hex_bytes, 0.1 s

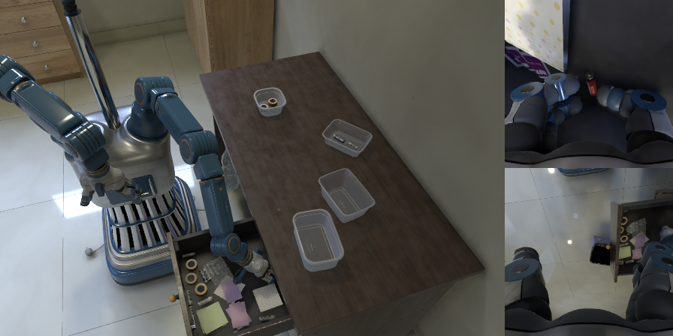R -387 852 622, 0 100 0, 99 0 14, 115, tips 0 -72 116, 15 70 117, -15 70 117. L 46 1221 581, 61 79 -2, -55 44 71, 17, tips 0 21 108, 15 -19 110, -15 -20 110. Camera 1825, 0 76 65, 100 1 0

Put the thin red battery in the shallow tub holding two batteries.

80080080080080080000080080080080080080080080080080880280B800800800E698007B980880084C7FF80084C7FF
